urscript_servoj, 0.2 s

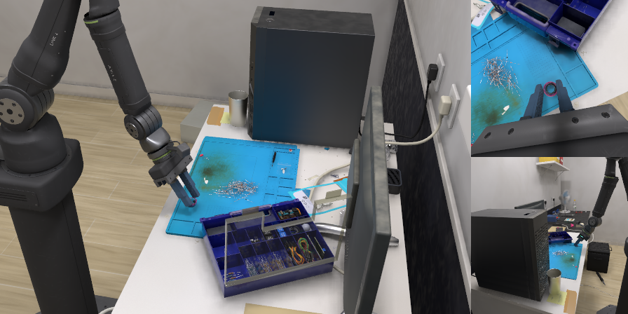R joints -4 36 129 30 -20 -13, 433 -9 796, 53 -13 -84, -24 -97 0, 27. Camera 734 -980 1618, -16 81 -57, 98 20 1
servoj([-0.0669, 0.6309, 2.2548, 0.5160, -0.3427, -0.2290])
rq_move(192)

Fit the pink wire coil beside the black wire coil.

servoj([-0.0765, 0.5635, 2.2272, 0.7941, -0.2870, -0.4292])
rq_move(200)
